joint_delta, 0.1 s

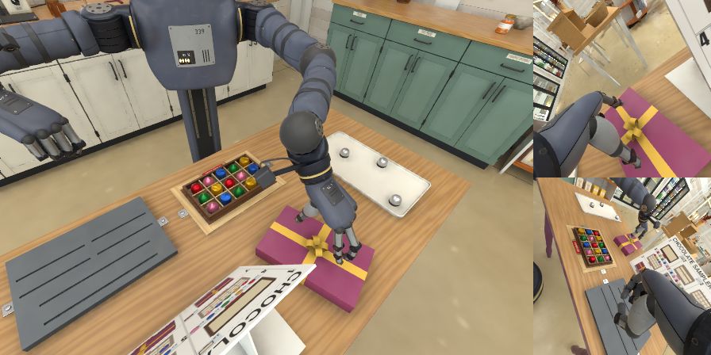R joints 80 70 -60 101 108 -78 -28, 501 -300 179, 0 0 -100, 50 87 0, 0, tips 17 35 107, 18 58 108, 7 43 74, -10 40 66, -21 39 60. L joints 87 13 -86 49 52 -73 65, 759 142 69, 0 0 -100, -91 -41 0, 96, tips 15 12 123, 24 -101 126, 6 -106 125, -10 -40 66, -22 -39 60. Torso joints 642. Base. Camera 966 -67 515, -64 26 -72, 33 94 4

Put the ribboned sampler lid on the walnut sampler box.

R500500500500500500500501t500500500i500500500m500501500r500500499l500501499 L491498499497494508505487t500489501i500509499m500512500r500500500l500500500 B500500500
